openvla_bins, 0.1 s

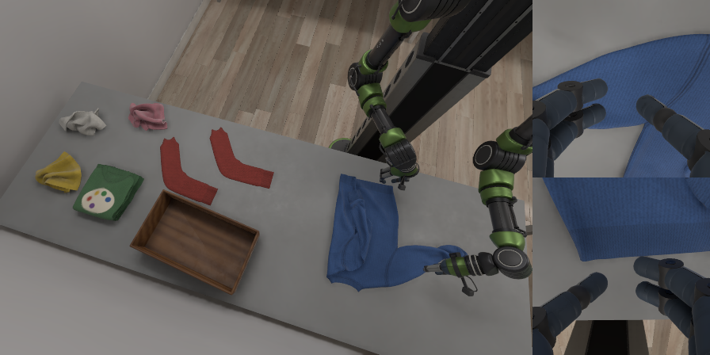R 512 9 1030, -1 34 94, -98 -20 6, 22, tips 0 -20 145, 12 19 146, -12 19 146. L 599 330 892, -9 41 91, -100 -1 -10, 24, tips 0 21 146, 12 -20 147, -12 -20 147. Base. Camera 1835, 1 -34 -94

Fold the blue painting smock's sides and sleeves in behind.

133 130 129 128 125 115 44 128 128 128 128 128 128 128 128 128 123 132 130 129 130 128 48 128 128 128 128 128 128 128 128 128 128 128 128
